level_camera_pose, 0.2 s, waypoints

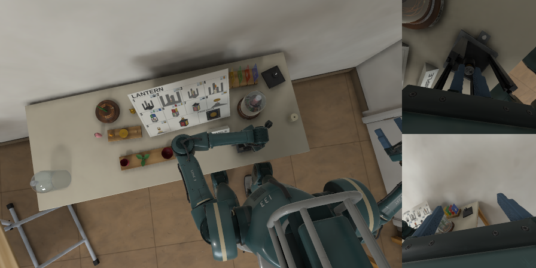R 710 856 124, -43 7 90, 87 29 40, 110. L 226 1095 93, -3 100 0, 51 2 -86, 19. Base. Camera 1922, 0 99 11, 100 0 0
R677714281457507590587529540110 L556774273497600500551502414019 B500500500

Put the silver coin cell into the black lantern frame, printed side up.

L556775273497600500551502414016
